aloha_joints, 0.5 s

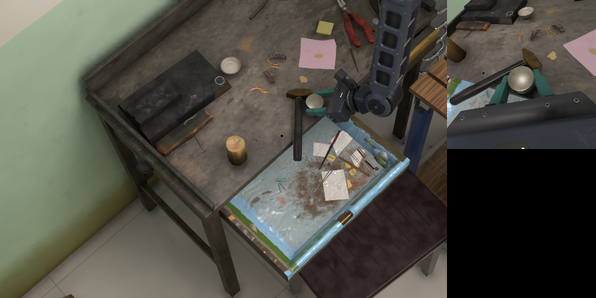R joints -55 42 19 130 53 -58 162, 465 486 33, 74 35 -57, 42 -91 -1, 48. Camera -270 1259 1811, 40 -25 -88, -67 -73 -10
[-0.962, 0.733, 0.330, 2.265, 0.932, -1.012, 2.822, 0.43]

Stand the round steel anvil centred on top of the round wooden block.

[-0.918, 0.582, 0.360, 2.214, 0.906, -0.814, 2.629, 0.34]
